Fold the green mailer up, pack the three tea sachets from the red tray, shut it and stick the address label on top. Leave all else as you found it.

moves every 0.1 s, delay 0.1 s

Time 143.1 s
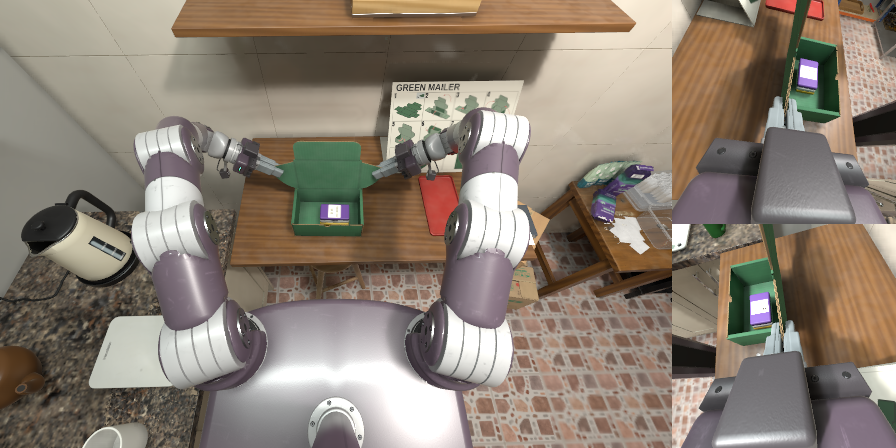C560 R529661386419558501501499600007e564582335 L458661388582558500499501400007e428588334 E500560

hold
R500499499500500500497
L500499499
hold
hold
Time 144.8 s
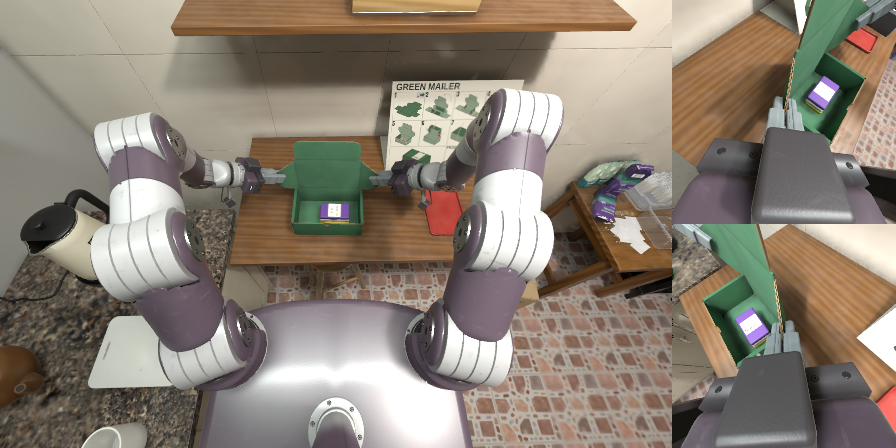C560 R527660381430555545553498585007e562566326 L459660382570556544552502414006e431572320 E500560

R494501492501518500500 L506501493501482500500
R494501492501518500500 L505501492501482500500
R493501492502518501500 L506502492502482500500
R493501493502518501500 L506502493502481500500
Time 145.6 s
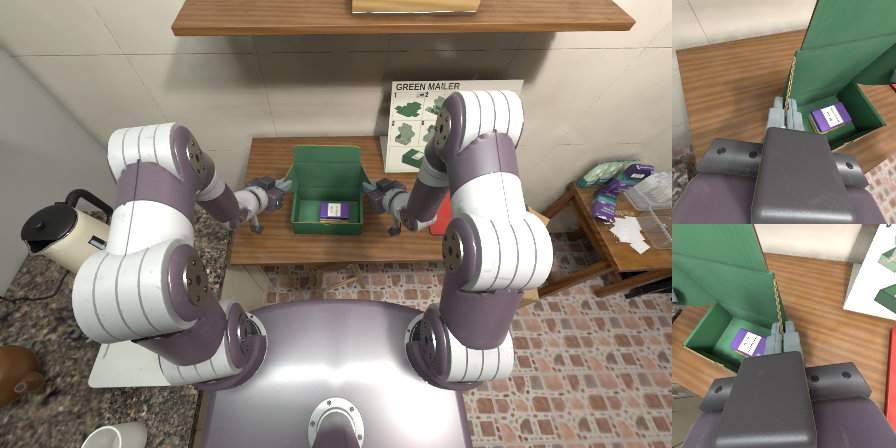C560 R523661376463551578589496544007e546563323 L463661378539551577588503453006e443567310 E500560

R492502494502518502500 L507503494501481499500
R492502495502518502500 L507503494502482499500
R492503496502518502500 L507503495502482498500
R491503496503518502500 L507503495502482498500
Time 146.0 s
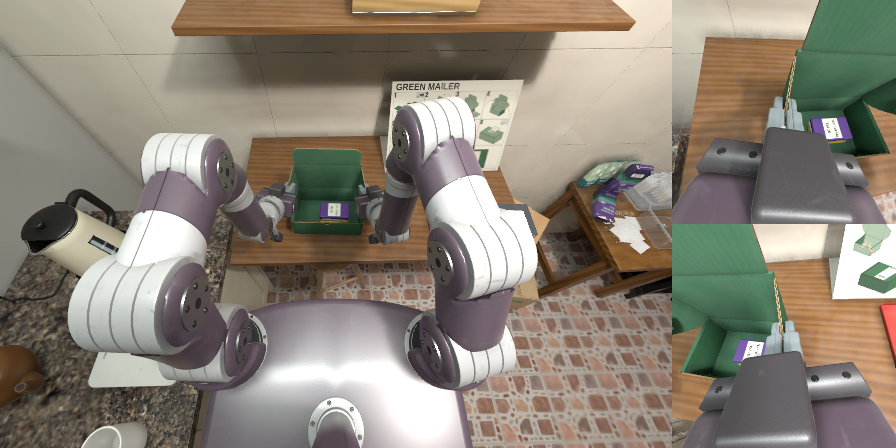C560 R520662374484548586598498519007e531566321 L466662375518548586598502479006e454567308 E500560

R491504495503518503500 L508504495503482498500
R491505494504518503500 L508506494504482497500
R493511491507514504500 L506511491508486497500
R495518487512508504500 L504518487512492497500
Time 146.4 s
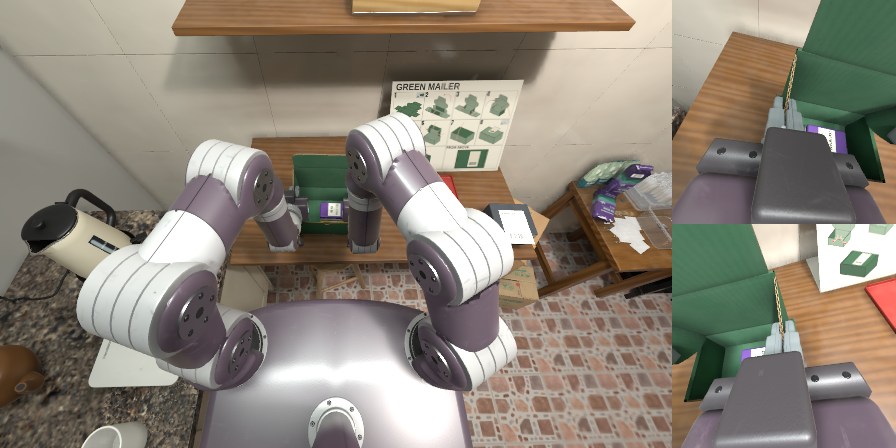C560 R517664372505543590600502493007e516570318 L470663373497543590600497504006e466571307 E500560

R497522487516502502500 L502522487515498498500
R499523490517498500500 L500522489516502500500
R500516494511497499500 L500515493512502501500
R500507497
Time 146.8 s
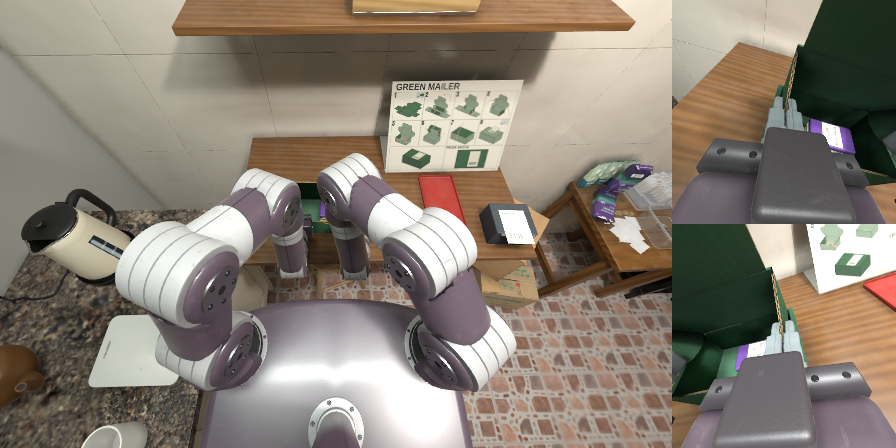C560 R516673367507523597599506492007e505590318 L470672368495523597600494506006e473588310 E500560

R500501498 L501500498501501500500
hold
hold
hold
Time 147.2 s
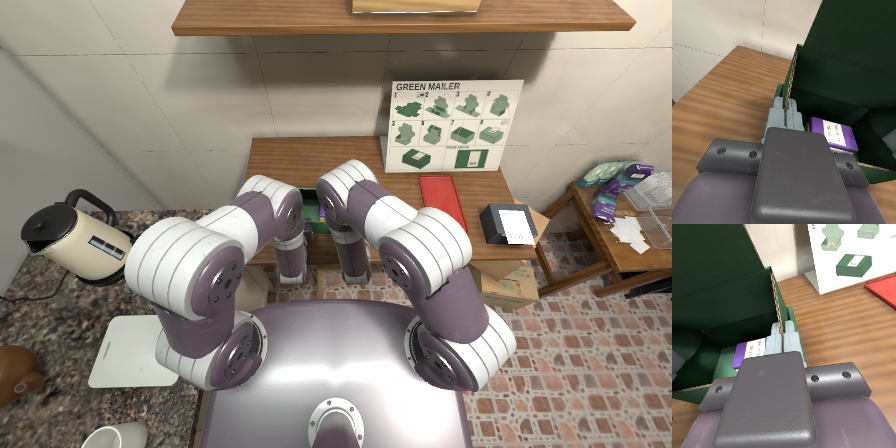C560 R516673366506521598600505493007e505594319 L470673368496521598600494505006e473593310 E500560

hold
L501499500500500500524
hold
hold
hold
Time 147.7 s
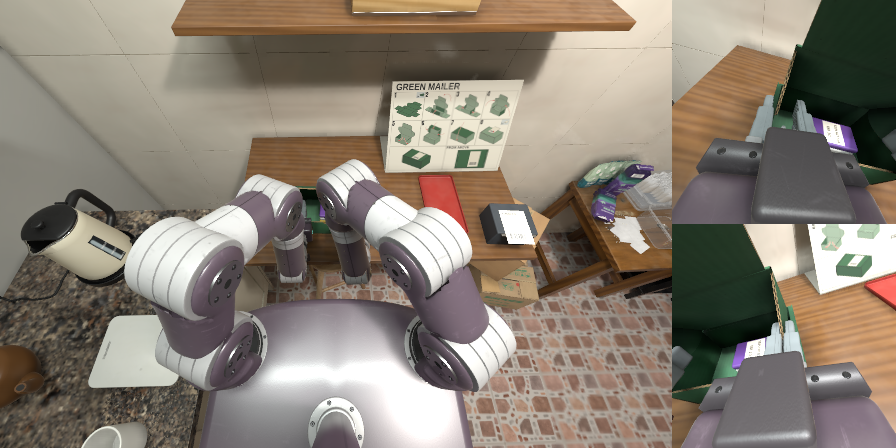C560 R516673366506521597600505493007e505594319 L470673368496521598600494505030e473593310 E500560

L499498491496500500500
L497495477487501500500
L492489470482505502506
L486482477484513505500
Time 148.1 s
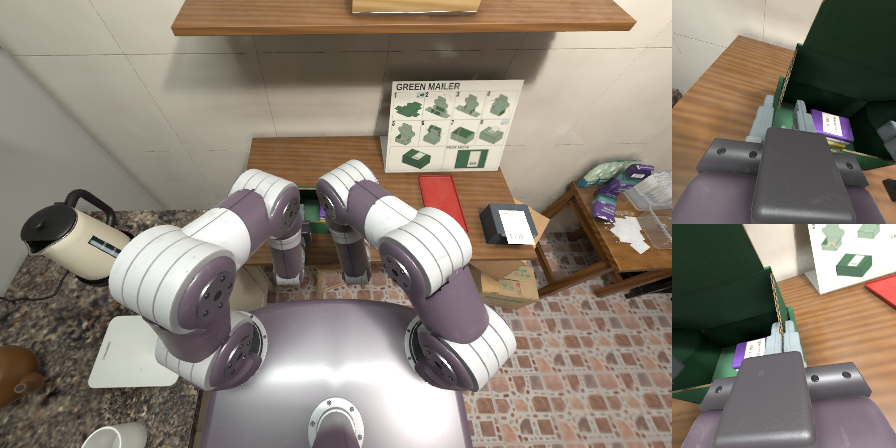C560 R516674366506521598600505493007e504594318 L469672362497532595600495504030e472587308 E500560

L481478487488520507508
L479476494491523507500
L481475496492525507507
L486473497493526508500
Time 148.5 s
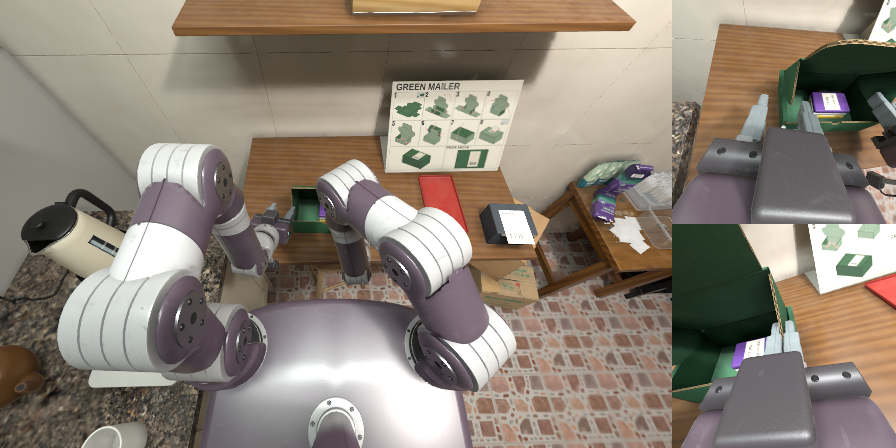C560 R516674366506521598600505493007e505594319 L462662357519548585597504477051e454568304 E500560

L491471499493526508508
L498470502492526508500
L504469505492526508509
L509468506493526509500
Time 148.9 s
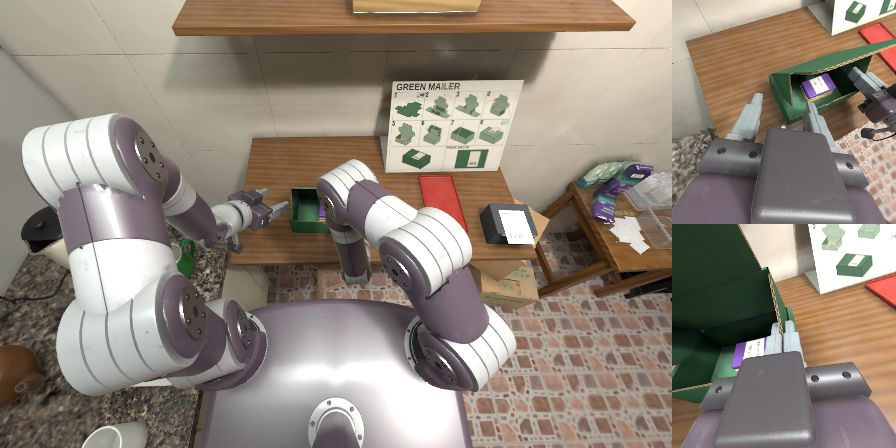C560 R516674367506521598600505493007e505594319 L459650358541561568581510442068e442552296 E500560

L512468507493526508509
L513468508492526508500
L518473509492525509506
L528480511492525509500
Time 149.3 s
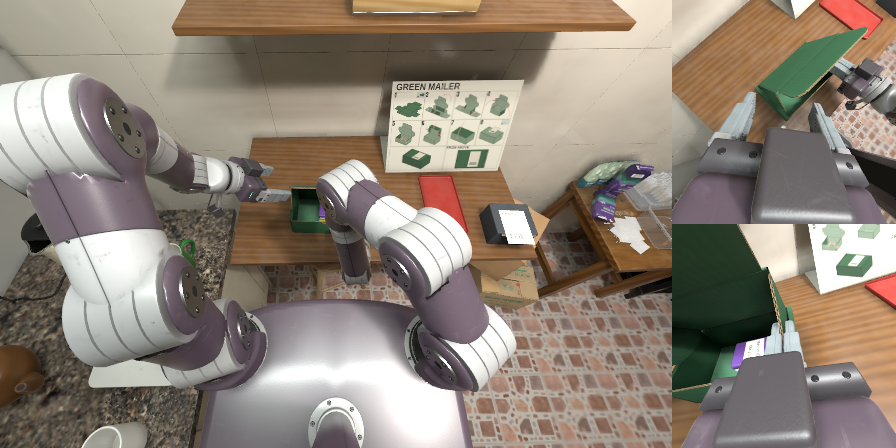C560 R516674366506521598600505493007e505594319 L463637361553573543553511416083e443542294 E500560

L538487514493525508503
L546494516493524507500
L550498517493522507504
L551499517494522507500
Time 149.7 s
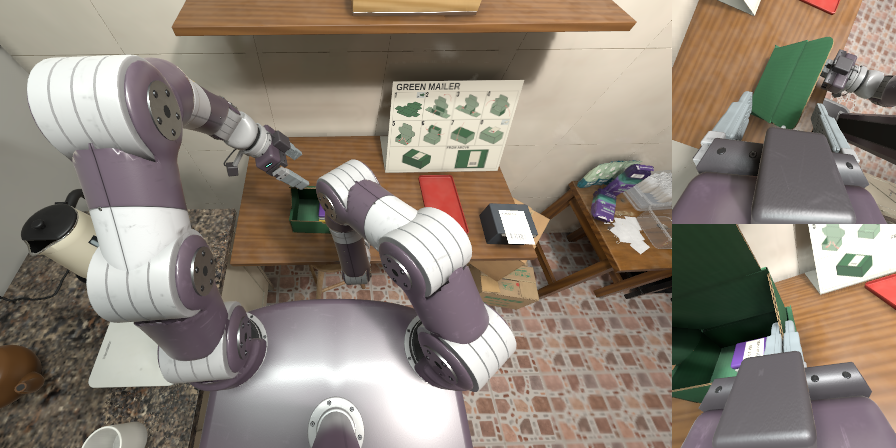C560 R516674366506521598600505493007e505594319 L480633368554583515519505402090e449542303 E500560

L542499514495518505500
L523500506497509502500
hold
L500498498501500499500
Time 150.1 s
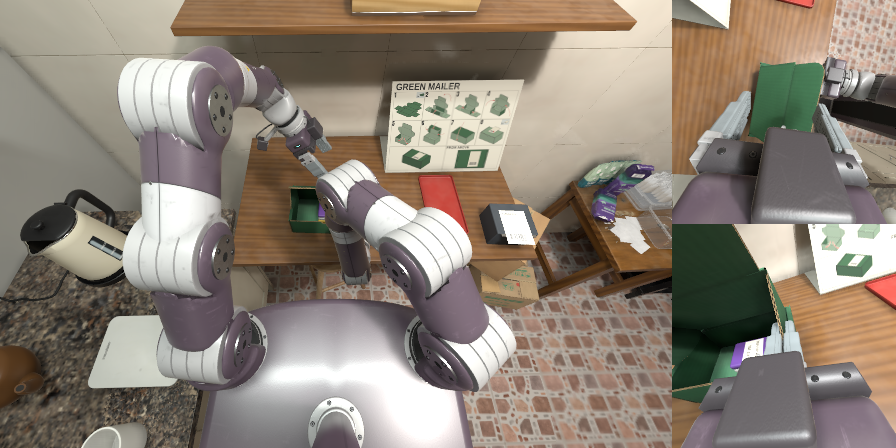C560 R516674366506521598600505493007e504594318 L493634372549587499499499400090e458549313 E500560

hold
hold
L498515500
L497529498500501500500
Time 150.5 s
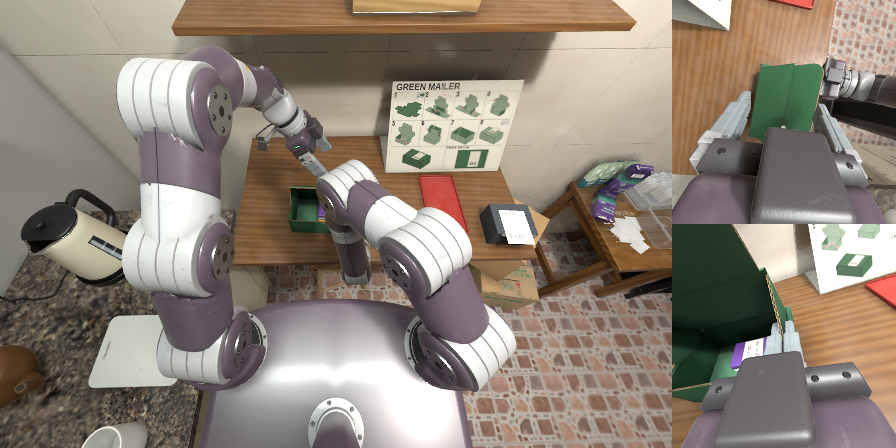C560 R516674366506521597600505493007e505594318 L493634373550587500499500400090e458549313 E500560

L497530494
L499523489
L500522488
L500522491
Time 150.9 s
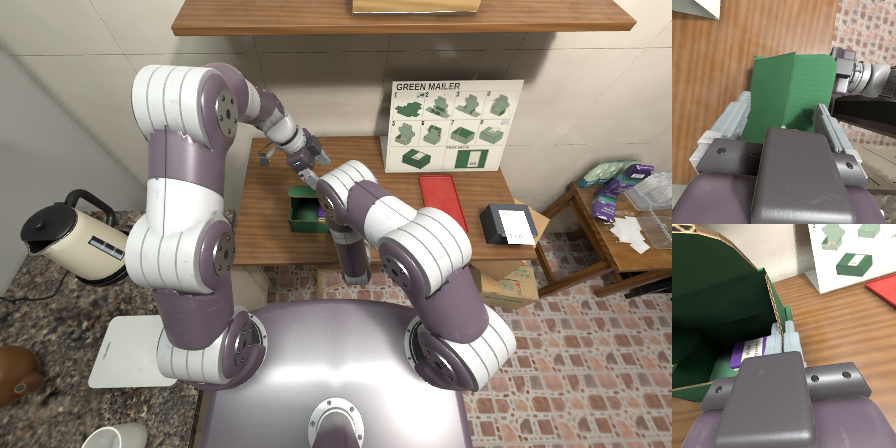C560 R516674366506521598600505493007e505594318 L492645370550586499498499400090e458552316 E500560

L500523495
L500522499
L501520502
L501518503501500500478
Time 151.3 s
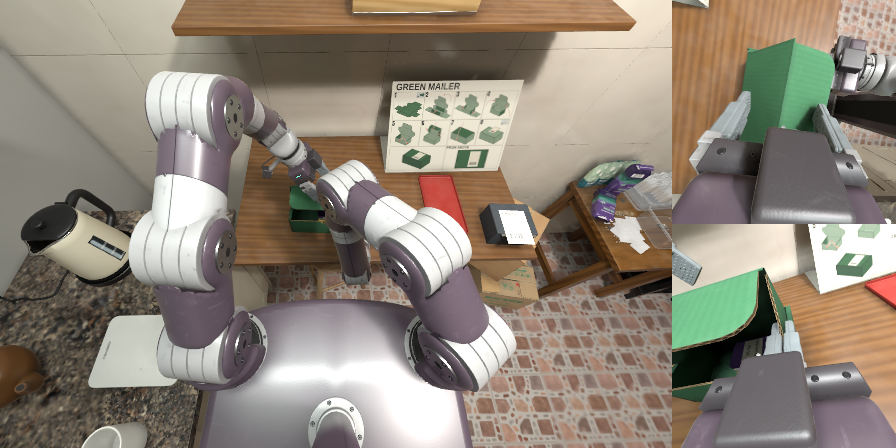C560 R516674366506521598600505493007e505594319 L492655368550587498498499400090e458556320 E500560

L500515501497500500500
L500512499494500500500
R500499498501500501500 L500507498495500501500
L501503498
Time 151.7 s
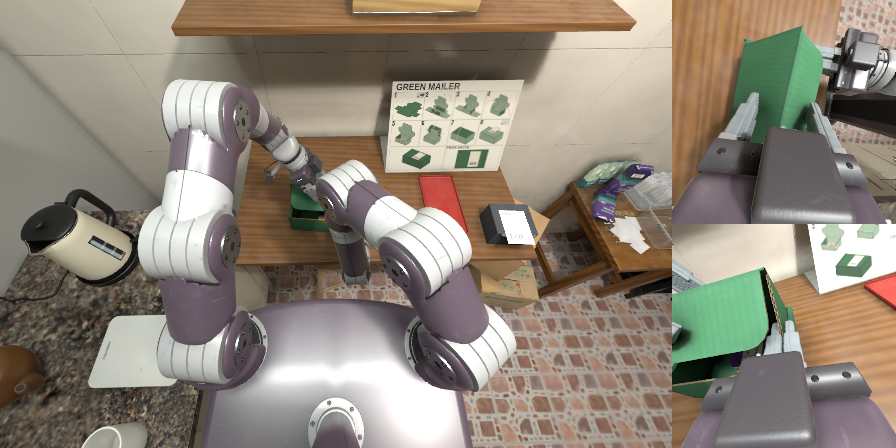C560 R516674366506521597600505492007e505594318 L492660369550586493498493400069e458561324 E500560

hold
R500498499
hold
R500498499500499501524
hold
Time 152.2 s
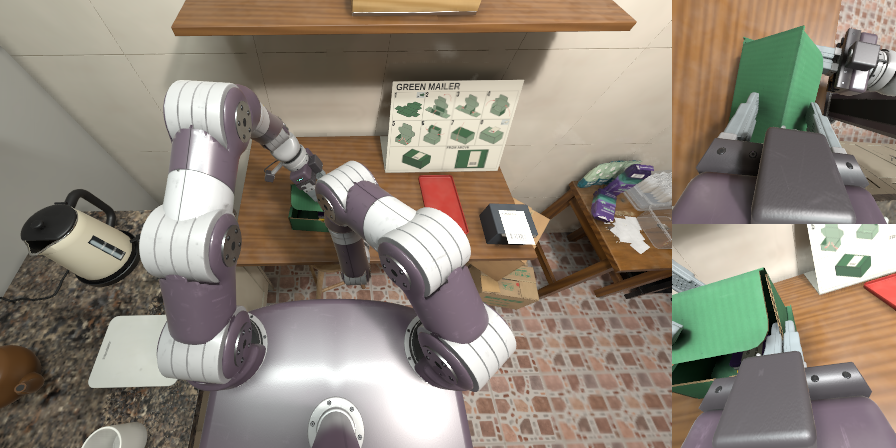C560 R516674366507521598600505492007e504594318 L492660369550586493498493400069e458562324 E500560

hold
hold
R500499494496500500500
R499496482487500501500
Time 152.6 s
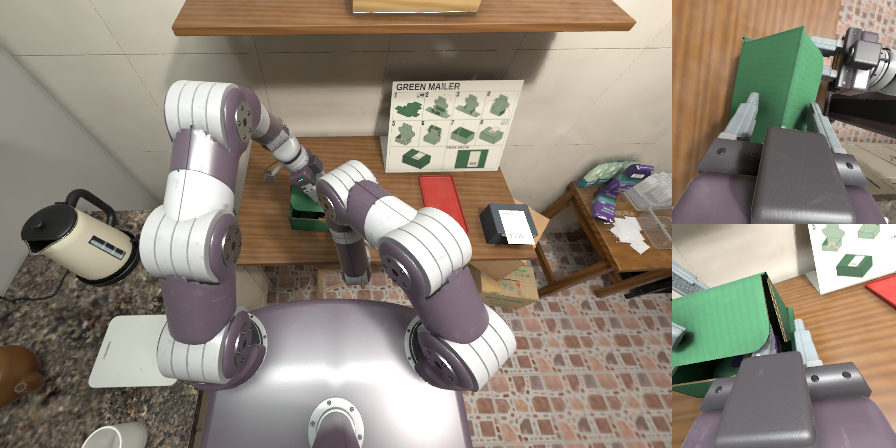C560 R516673366506521598600506493031e505594319 L492660369550586493498493400069e458562325 E500560

R504493476483496499487
R517490480484487496500
R528488488487481494479
R532490494490478493500
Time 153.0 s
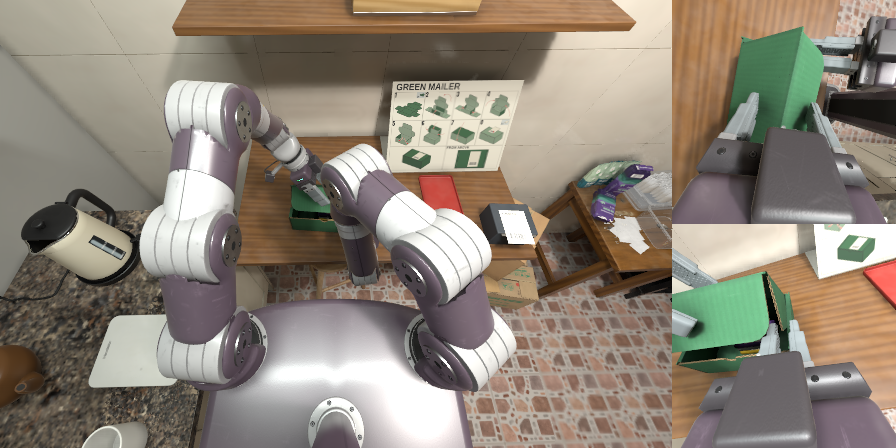C560 R519671359499540592600502500018e511581318 L492660369550586492498492400069e459562325 E500560

R529491502492476493495
R522491511492475493500
R516492521492475492500
R510493529493475492500
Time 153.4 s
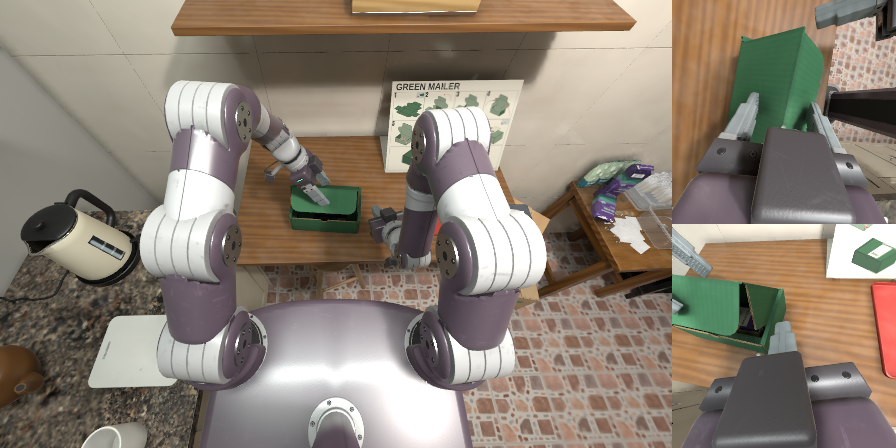C560 R529667360475553581594495533000e542569323 L492661369550587492498492400069e458562325 E500560

R507495533493475492500
R505496535492475492500
R502497536492476491500
R497499536492476491500
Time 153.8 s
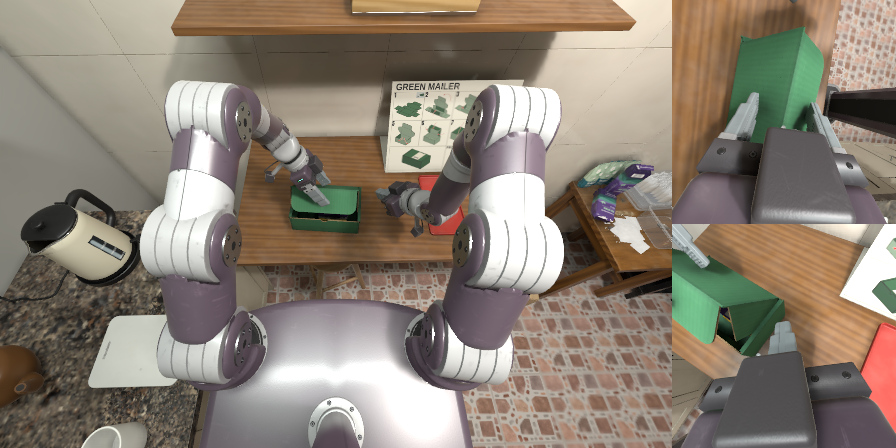C560 R532665374455565561575490565000e555561322 L492661369549587492498492400069e458562325 E500560

R490503535492476491500
R483506534493476492500
R476509532493476492500
R469512528493477492500
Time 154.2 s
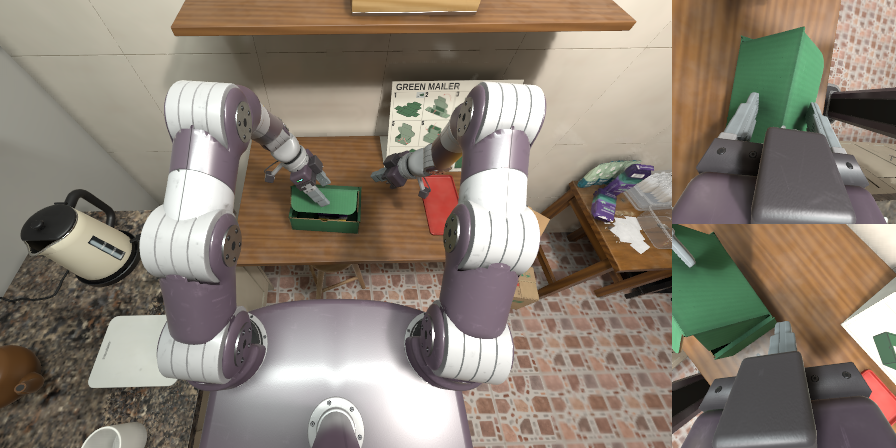C560 R528667389447577536547491588000e554566329 L492661369549587492498492400069e458562324 E500560

R463516521493481493500
R456520510495486495500
R451523502496489497500
R449523498497490497500
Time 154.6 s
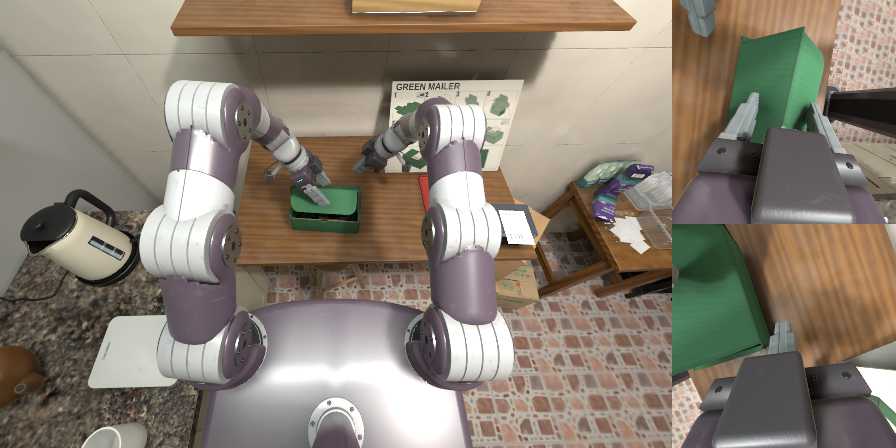C560 R514673399449585513520497598000e545581337 L492661368549587492498492400069e458562324 E500560

R458519497498492498500
R477510496
hold
hold
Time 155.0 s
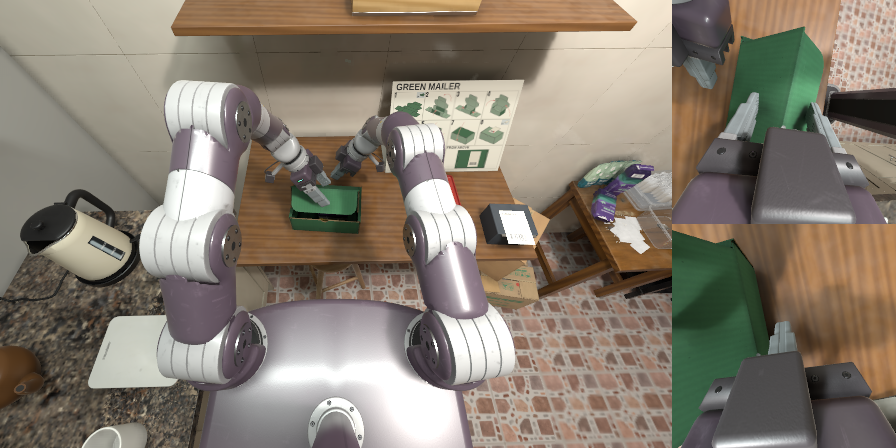C560 R498681400451587505509499600000e535592340 L492661368550586492498492400069e459562324 E500560

hold
hold
hold
R500500497
hold
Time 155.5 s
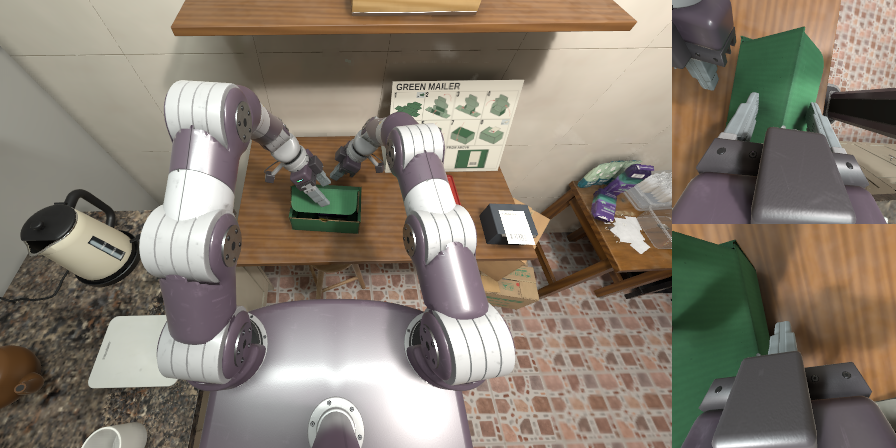C560 R498681399450587505509500600000e535592340 L492661368550586492498492400069e458562324 E500560

R500499498
hold
hold
R499499494 L500501500502501500497
R499499488500499500500 L499503501504503500500
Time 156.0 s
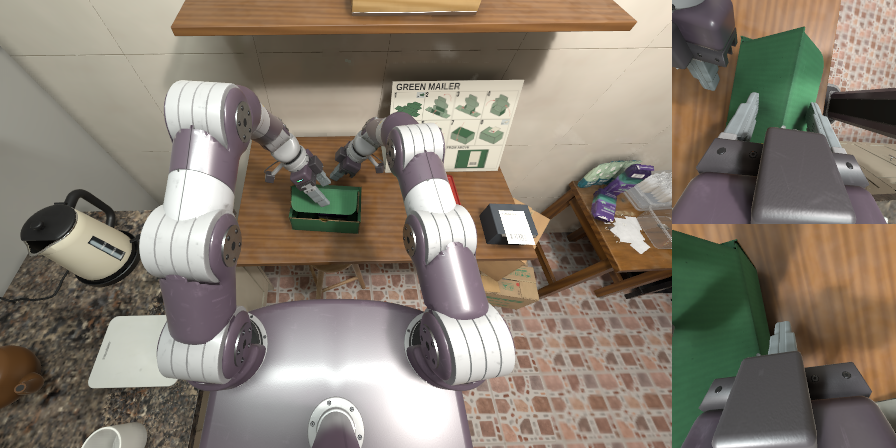C560 R498681399450587505509500600000e535591340 L492661368550586492498492400069e458562324 E500560

R499499486 L499504502506504499500
R500499487499499500500 L499505502507503499490
R500499490 L500506502512502499490
R500499492 L500507501516501499490
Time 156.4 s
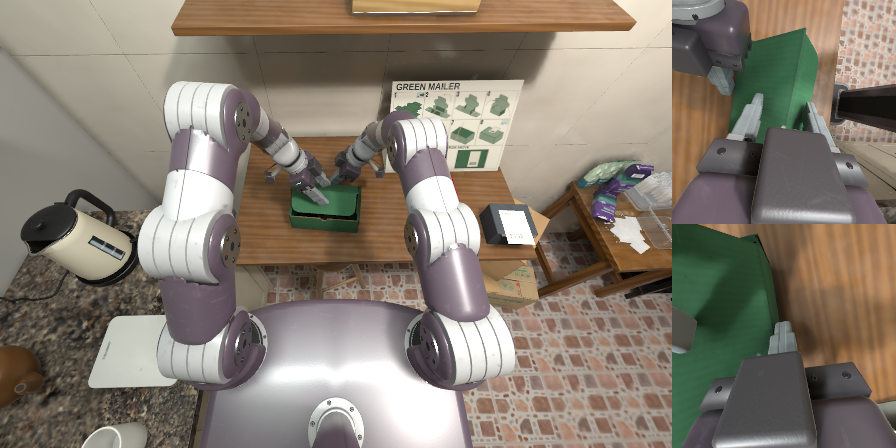C560 R497681394450587504508500600000e534587339 L492663370550586498493501400057e458562324 E500560

L501505502519500499500
L501504502519499499497
L500506499518499499500
L499509495516500499500
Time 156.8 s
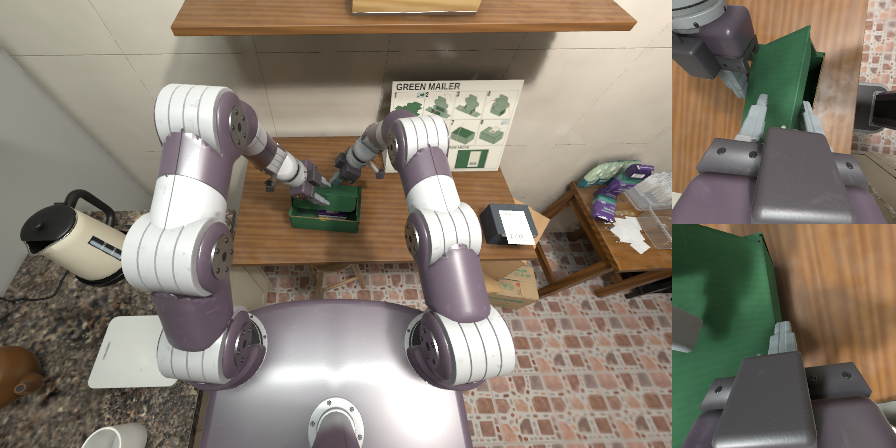C560 R497681393450587504508500600000e534586338 L492665370552583520493527404046e458560320 E500560

L499512493515500499500
L499513492514500499500
L499513493513500500500
L499512494511500500503
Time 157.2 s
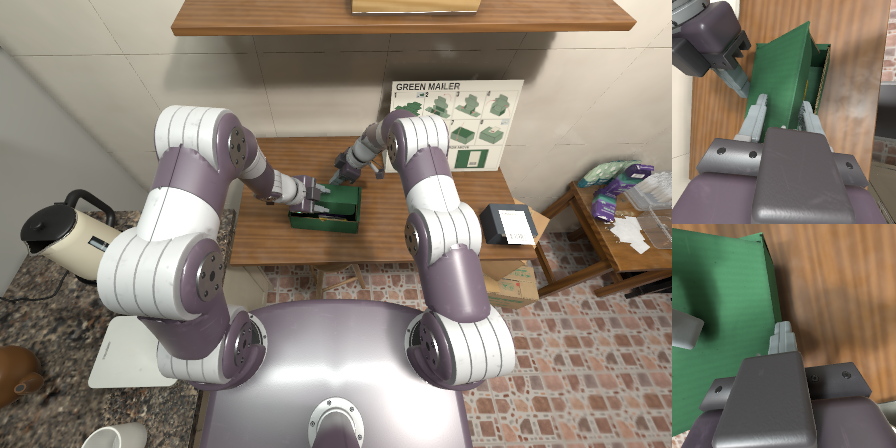C560 R497681392450587503508500600000e534586338 L491670368553576537493547412046e457564315 E500560

L499507495502500500500
L500502496492500500503
R500500499 L500499497487500501500
L501499496486500501522
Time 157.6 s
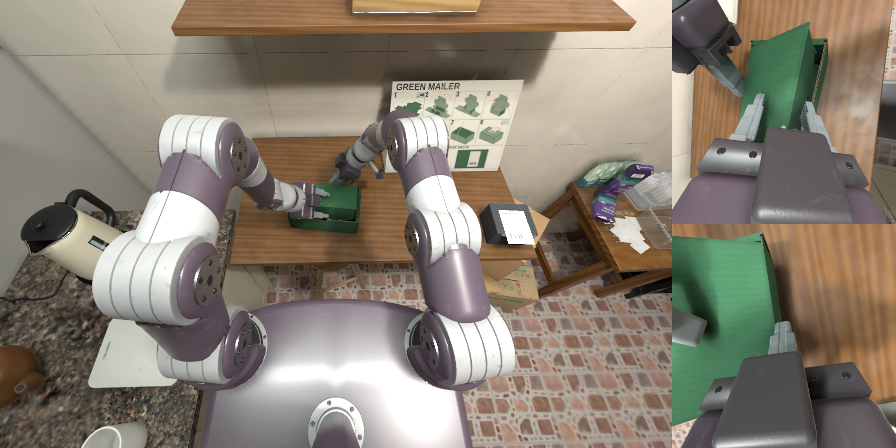C560 R497681392450587503508500600000e534586338 L491672366553577536493546412053e457566314 E500560

L501501491484500501500
L500503487483500501505
L499507487486500501500
L499512489492500501500
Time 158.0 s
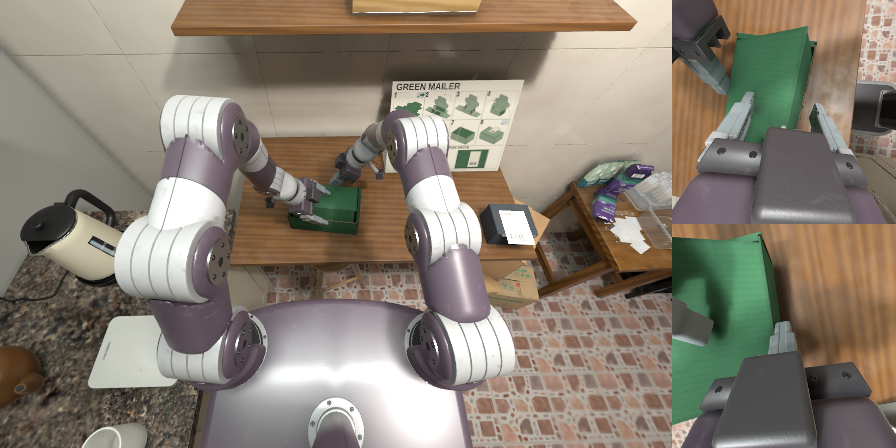C560 R497681392450587503508501600000e534586338 L491673363552583519493526404080e458563319 E500560

L500513493496500501500
L500512495
L500511497
L500510497
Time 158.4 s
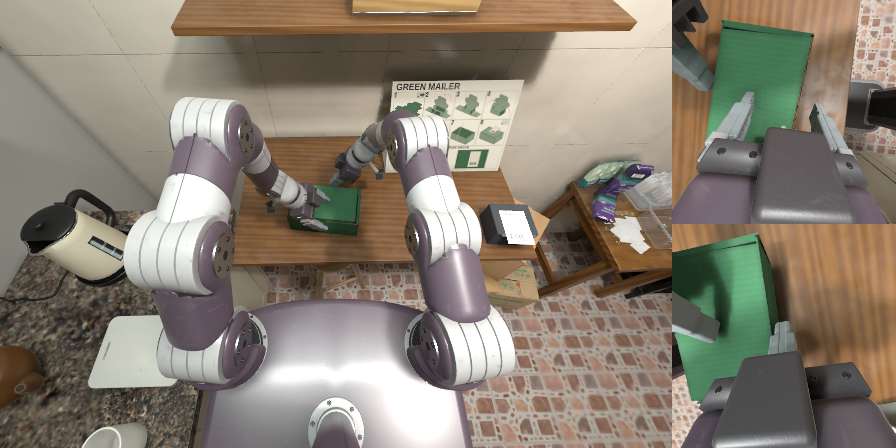C560 R497681392450587503508501600000e534586338 L491678361551585515493521403081e458566322 E500560

L500507498
hold
hold
hold
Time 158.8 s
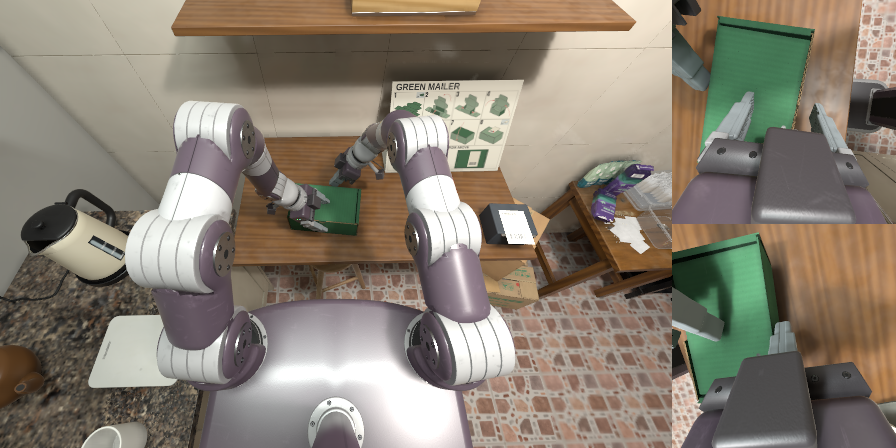C560 R497681392450587503508500600000e534586339 L491680361551585515493522403080e458568323 E500560

hold
hold
R500499500
hold
R500499500
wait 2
R512484499 L500489498
R525469499502500499510 L500476501498500500474
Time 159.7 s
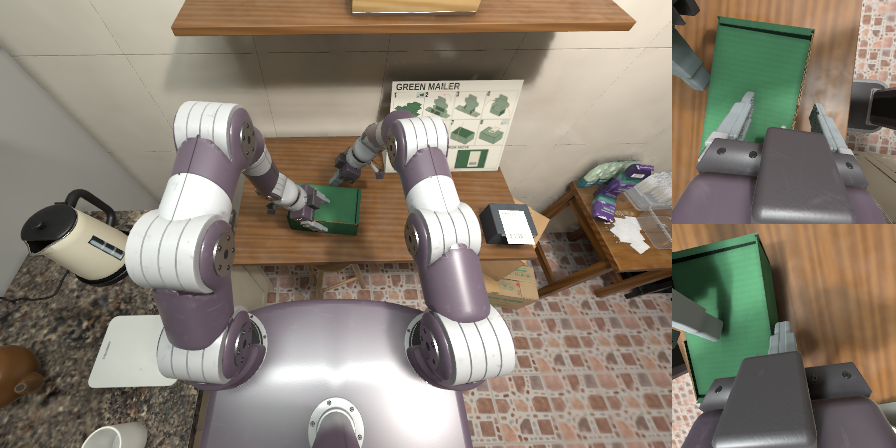C560 R497681393450587503508501600000e534586339 L491680361551585515493522403080e458568323 E500560

R538464495507501496507 L498471514495500500500
R546469491512503493500 L495477526492500500460
R554475487516504491506 L492483535491500500473
R559482482518504489509 L491486539491500501471
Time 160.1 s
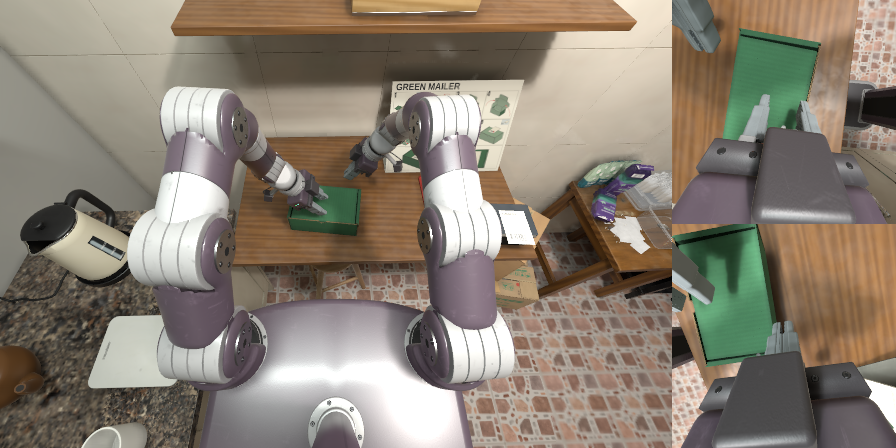C560 R512669391454588513510490599004e541571333 L489670367551585510493516401029e457563323 E500560

R561489474515504489500 L490487540490500501500
R559494466511503491500 L491488536491500501500
R557498462509502493500 L494492522494500501500
R556500460508502494505e528487478
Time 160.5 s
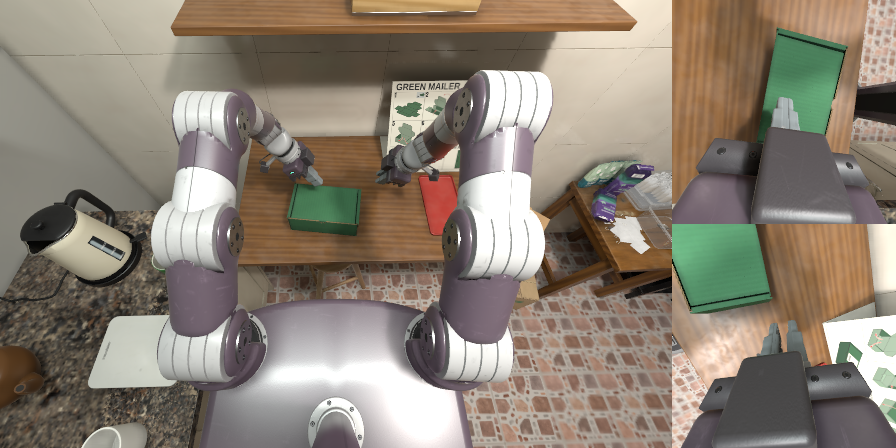C560 R536663381467588535512467594013e551556320 L485665383550587497492501400000e455571331 E500560

R555501458507502495500e529491477 Le500500501
R555501459507502495500
R554501460507502494500
R554500461507502494505
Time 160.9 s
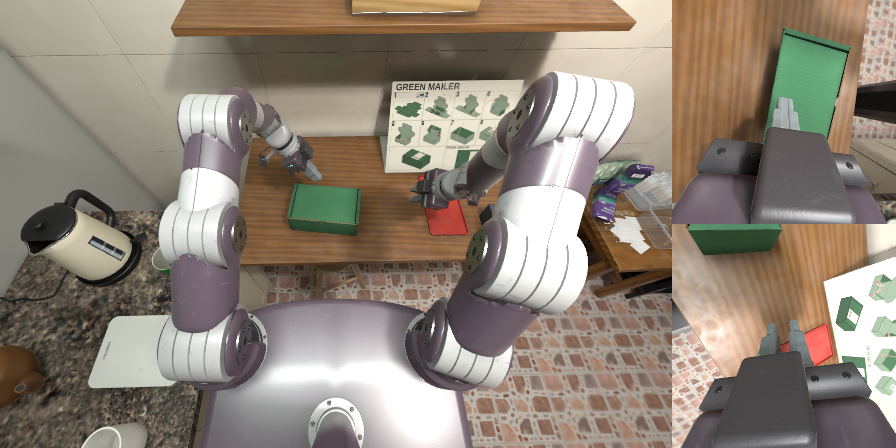C560 R559663366475585546512455589018e563552310 L485664385550587496492499400000e454572333 E500560

R554500461507502495500
R554500461507502495500
R554500461507502495500
R554500461507502495505
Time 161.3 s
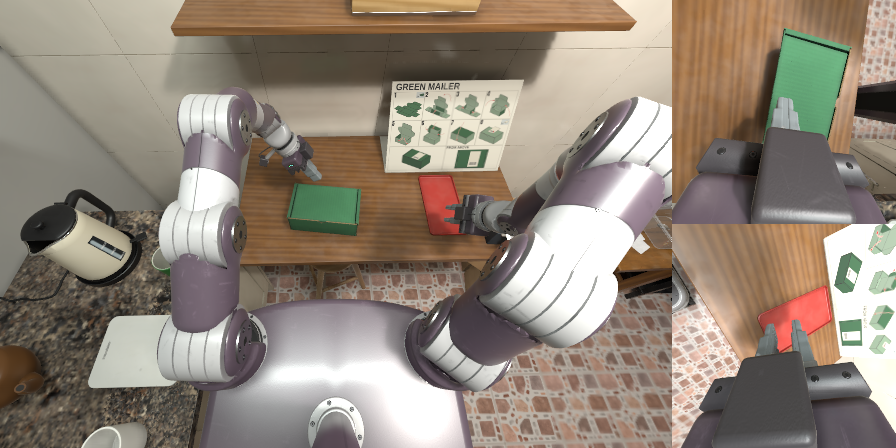C560 R582663350482581556511445583023e576552298 L485664386550587496492500400000e454572333 E500560

R555499461508503495500 L499499499
R554500462508503494500
R555504464509503494500
R556508469511503493500
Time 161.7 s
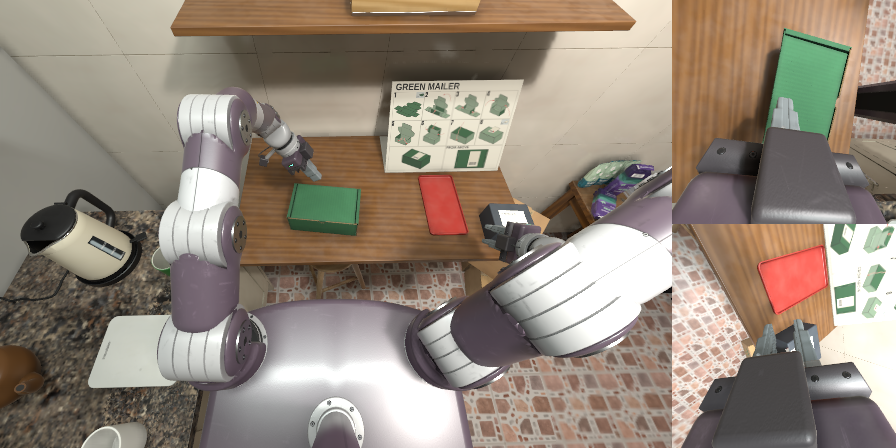C560 R605663334489574566510435575028e590555285 L485664386550587496493500400000e454572333 E500560

R558517478514504491500
R554523487516504489500
R534517493511504492500
R513505497
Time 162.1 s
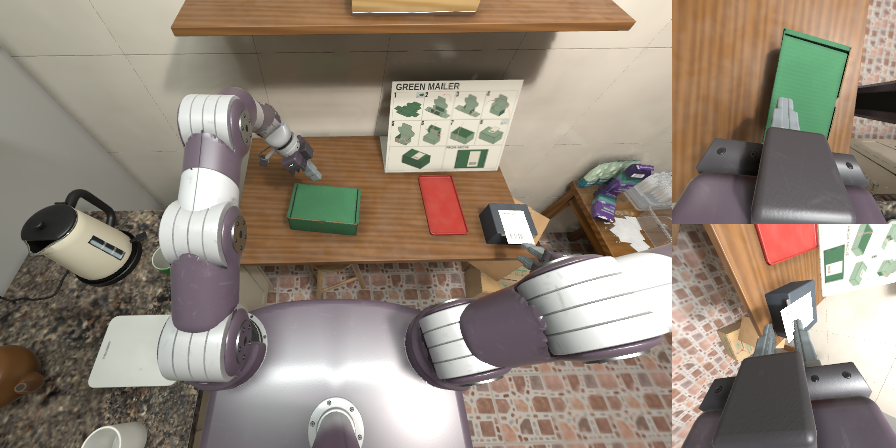C560 R628670325500561580504420560028e605570274 L485664386550587496493500400000e454572333 E500560

hold
hold
hold
hold
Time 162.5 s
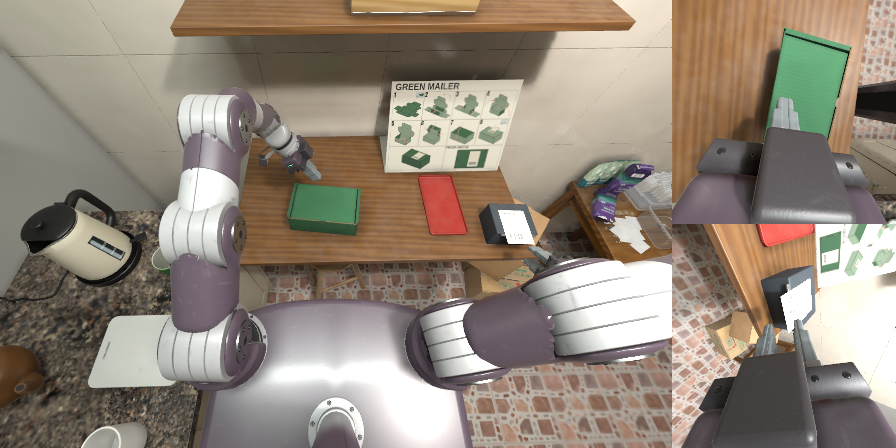C560 R632671324504558582503418558028e607573273 L485664386550587496493500400000e454572333 E500560

hold
R500500499 L499499498
hold
hold
